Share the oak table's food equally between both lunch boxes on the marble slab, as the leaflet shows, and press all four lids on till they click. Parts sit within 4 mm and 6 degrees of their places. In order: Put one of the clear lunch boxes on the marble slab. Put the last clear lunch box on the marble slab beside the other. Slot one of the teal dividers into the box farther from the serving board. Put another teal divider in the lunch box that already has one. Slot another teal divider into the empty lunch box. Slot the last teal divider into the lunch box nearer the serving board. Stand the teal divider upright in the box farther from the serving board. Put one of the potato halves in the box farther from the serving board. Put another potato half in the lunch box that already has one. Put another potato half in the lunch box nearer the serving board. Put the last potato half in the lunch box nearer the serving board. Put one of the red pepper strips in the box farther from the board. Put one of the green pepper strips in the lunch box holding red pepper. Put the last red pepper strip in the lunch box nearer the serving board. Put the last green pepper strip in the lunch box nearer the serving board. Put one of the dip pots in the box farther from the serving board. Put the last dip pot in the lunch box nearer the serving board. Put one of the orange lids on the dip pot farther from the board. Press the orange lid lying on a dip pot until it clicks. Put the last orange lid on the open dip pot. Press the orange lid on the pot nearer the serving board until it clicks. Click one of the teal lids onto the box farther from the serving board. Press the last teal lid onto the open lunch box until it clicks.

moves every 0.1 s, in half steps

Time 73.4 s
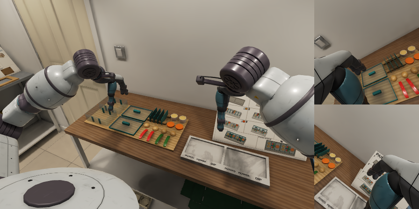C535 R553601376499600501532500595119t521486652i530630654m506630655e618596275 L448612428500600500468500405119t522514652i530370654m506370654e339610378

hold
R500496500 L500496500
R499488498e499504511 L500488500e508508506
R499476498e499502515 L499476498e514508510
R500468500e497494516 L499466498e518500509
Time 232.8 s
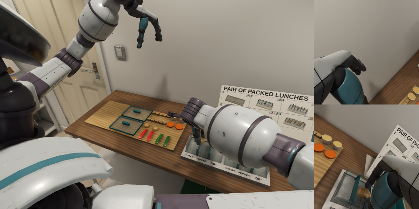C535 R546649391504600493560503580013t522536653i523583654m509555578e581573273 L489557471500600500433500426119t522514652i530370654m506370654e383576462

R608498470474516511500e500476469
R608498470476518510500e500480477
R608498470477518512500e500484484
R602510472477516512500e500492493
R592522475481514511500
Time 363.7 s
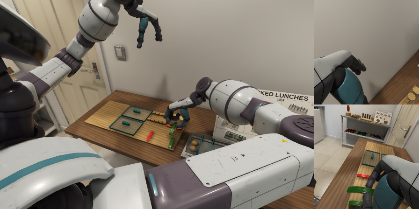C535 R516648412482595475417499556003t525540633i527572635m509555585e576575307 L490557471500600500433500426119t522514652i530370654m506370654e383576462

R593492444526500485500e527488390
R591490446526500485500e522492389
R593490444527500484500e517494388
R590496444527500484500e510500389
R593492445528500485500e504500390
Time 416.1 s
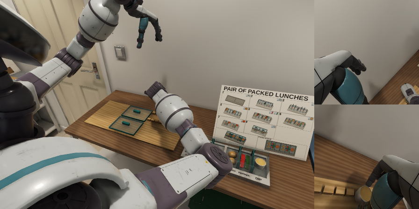C535 R518668462509599494577497563028t521525653i522591655m509555593e537629342 L489557471500600500433500426119t522514652i530370654m506370654e383576462

R500500500
Rt500502500i500498500
Rt500505500i501495500
hold
Rt500505500i501495500
Rt500501500i500499500
Rt500504499i500496499m500500499
Rt501507498i501492498m500499496
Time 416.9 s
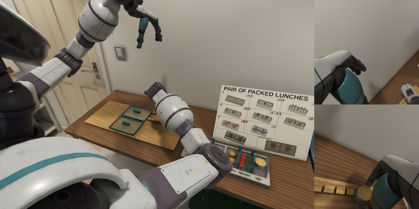C535 R518668462509599494577496563022t521529653i522587655m509555592e537629341 L489557471500600500433500426119t522514652i530370654m506370654e383576462

Rt501509498i501491498
Rm500500496
Ri501492499m500500496
Rm500500496
Rm500500496
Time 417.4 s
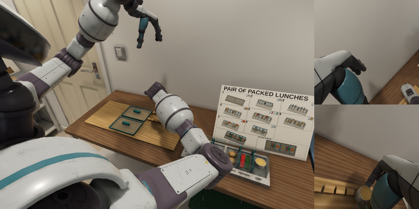C535 R518668462509599494577496563020t521529653i523586655m509554586e537630341 L489557471500600500433500426119t522514652i530370654m506370654e383576462

hold
R500494500m500500496
R502464499
R504432495m500500496e517468509
R514410480e531460498
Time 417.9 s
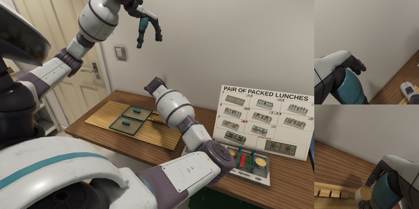C535 R518661461509599494577496563020t521529653i523586655m509554581e539627342 L489557471500600500433500426119t522514652i530370654m506370654e383576462

R525412460500498500500e542466480
R543432435498496501500m500502499e551480453
R554456419498494501500e558492430
R560480410498494501500e560500413
R563494406498492501500e558504402
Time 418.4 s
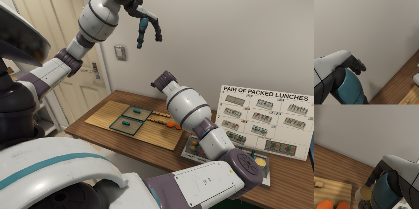C535 R530646442510599495574496567021t521529653i523586655m509556579e552622328 L490558471500600500433500426119t522514652i530370654m506370654e383576462

R562500405498488501500e556500392
R562502405498482501500e553496382
R562500405498476501500e550490374
R562502405498470501500e546484367
R559502411498466501500e541480366
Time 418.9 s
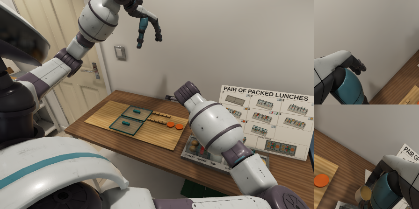C535 R547646418511599497559496581021t521529653i523586655m509556579e566620297 L489558471500600500433500426119t522514652i530370654m506370654e383576462

R555502416498462501500e533472368
R550502421498462501500e526468372
R551500425499462503500
R549506426499462503500
R547510430501464502500
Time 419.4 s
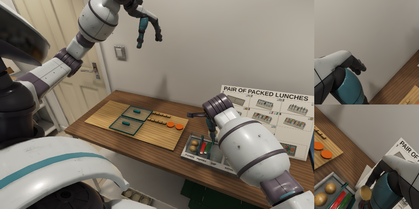C535 R560646398512599500528497596021t521529653i523586655m509556579e572612264 L489557471500600500433500426119t522514652i530370654m506370654e383576462

R537528445501472502500
R525542464499480503500
R513534483499490503500
hold
hold
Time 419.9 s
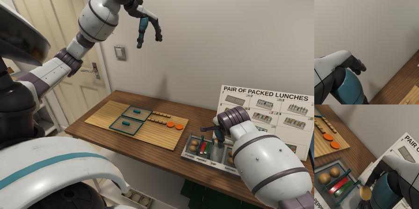C535 R564653392511599502516497599021t521529653i523586655m509556579e572610251 L490557471500600500433500426119t522514652i530370654m506370654e383576462

hold
R500518500
R500534500
R500544500
R500542500e495510496
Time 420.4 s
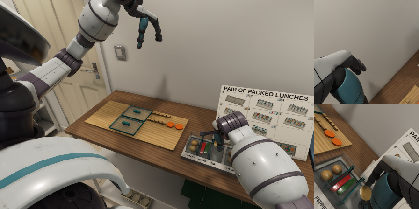C535 R564659392510599502516497599021t521529653i523586655m509556579e571612251 L490557471500600500433500426119t522514652i530370654m506370654e383576462

R500542500e496508498
R500538500
R500528500
R500518500t501506499i501494499
R500508500t500502500i500498500
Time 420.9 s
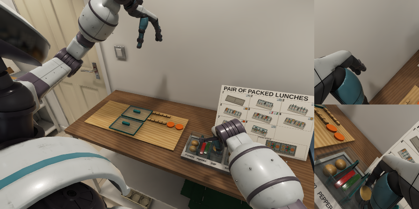C535 R564667392510599502516497599022t521529653i523586655m509556579e570614251 L490557471500600500433500426119t522514652i530370654m506370654e383576462

Rt500499500i500501500
hold
Rt500499500i500501500
Rt500499500i500501500
hold
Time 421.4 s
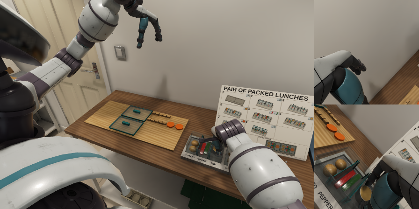C535 R564667392510599502516497599024t521528653i522589655m509556579e570615251 L489557471500600500433500426119t522514652i530370654m506370654e383576462

Rt500498500
hold
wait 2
R500470500
R498442501500502500500t501498500
R493424504498508501500t501499500m500499503
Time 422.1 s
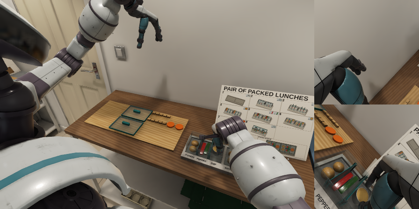C535 R564661392511599502517496599026t521526653i522589655m509556579e571613251 L490557471500600500433500426119t522514652i530370654m506370654e383576462

R484428508495516503500t500502500i500498500m500498514
R477448516494524506500t500501500
R471474522492530507500t500505500i500495499m500500508
R471500522492534507500t500501500i500498500m500501503e500516558
R472516519492532507500t499504500i500496500
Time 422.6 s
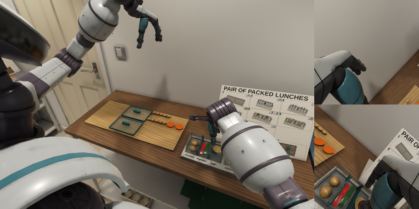C535 R558650395505600495538503592020t522529653i523585654m509554592e572613262 L489558471500600500433500426119t522514652i530370654m506370654e383576462

R478538513496524505500t499505500i500497500
R486548508497514502500t500504500i501495500
R495536503t500504500i500495500
Rt500504500i500496500
hold
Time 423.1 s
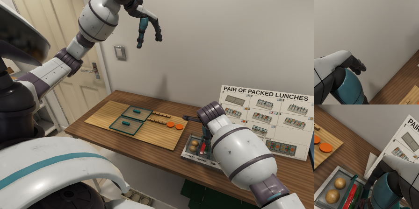C535 R554659397502600492549506587012t521534653i523580655m509555593e570618267 L490557471500600500433500426119t522514652i530370654m506370654e383576462

Rt500501500i500499500
Rt500502499i500496499m500500499
Rt500500501i500499500m499500500
R500508500t500500501
R500524500t500503500i500497500m500500499
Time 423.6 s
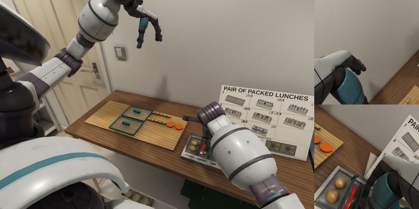C535 R554660397502600492549506587009t521536654i523577655m508555593e570619267 L489557471500600500433500426119t522514652i530370654m506370654e383576462

R500534500t500501499i500501500m500500501
R500536500
R499530498t500499500m500500501
R500522500
R501512497
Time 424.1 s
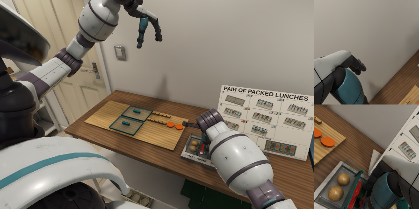C535 R554667397502600492549506587009t521537653i524578655m508555593e568622266 L489557471500600500433500426119t522514652i530370654m506370654e383576462

R499506494
R497502490
R494502490
R495498491
R498490497
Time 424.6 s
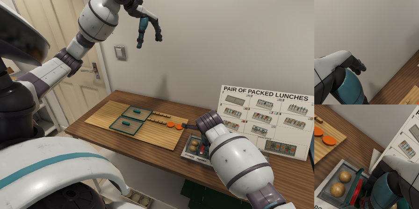C535 R553667395502600492549506587009t521537653i523578655m508555593e568622264 L489558471500600500433500426119t522514652i530370654m506370654e383576462

R500474500e508484502
R500456500e512476504
R502450499500496500500
R508452498502490499500
R517466494503480498500
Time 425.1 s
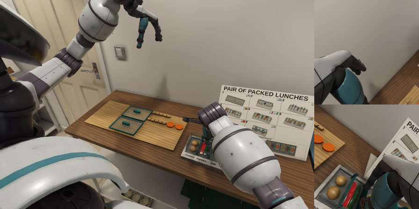C535 R554656395503600493544505590009t521537653i524578655m508555593e570617264 L489557471500600500433500426119t522514652i530370654m506370654e383576462

R525482492504472495500
R527494491504466495500
R529498490504466495500
R523500491505474497500
R511500496503486498500
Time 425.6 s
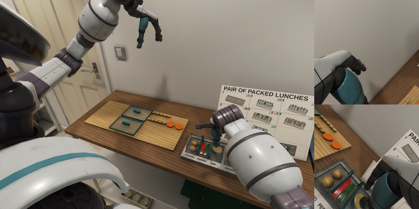C535 R561655393509600498519500598009t521537653i524578655m508555593e572612256 L490557471500600500433500426119t522514652i530370654m506370654e383576462

hold
R500500500
hold
R491490505
R476472514
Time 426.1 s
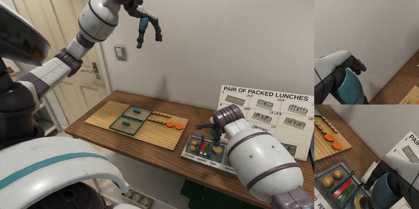C535 R561654393509600499519500598009t521537653i524578655m508555593e572611255 L490557471500600500433500426119t522514652i530370654m506370654e383576462

R454468528504498500500t500503500i500498500
R431482541510494501500t500501500i499500500m500500499e499516538
R423504546516492500500i499500500m500500498e492528530
R428516543522490498500t500502500i500499500m500499500
R446530530521490499500t500504500i501496500m500500501
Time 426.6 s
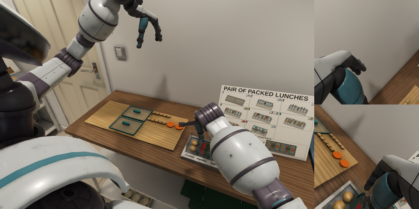C535 R543652405509599512512487598006t522539653i523577655m509554592e571617263 L489557471500600500433500426119t522514652i530370654m506370654e383576462

R469546514514494501500
R489544504t500504500i501496500
R498524501503498501500t500504500i500496500
Rt499500500i499500500m500500499
Rt499500500i499500500m500500498
